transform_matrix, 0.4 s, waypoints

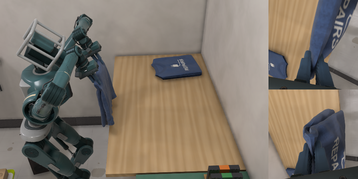R 336 -98 1186, 46 0 -89, -89 -1 -46, 8. L 337 103 1188, 46 1 -89, -89 -1 -46, 10. Base. Camera 530 -1367 2079, 0 80 -60, 100 -2 -3
right matrix: 0.010 -0.890 0.456 0.336 -1.000 -0.010 0.001 -0.098 0.003 -0.456 -0.890 1.186; gripper: 0.008
left matrix: 0.012 -0.889 0.457 0.337 -1.000 -0.009 0.009 0.103 -0.004 -0.457 -0.889 1.188; gripper: 0.010
base: 0.000 0.000 0.000

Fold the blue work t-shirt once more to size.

right matrix: -0.005 -0.950 0.312 0.308 -1.000 0.004 -0.005 -0.097 0.004 -0.312 -0.950 1.166; gripper: 0.006
left matrix: -0.003 -0.951 0.309 0.311 -1.000 0.003 0.002 0.103 -0.003 -0.309 -0.951 1.169; gripper: 0.008
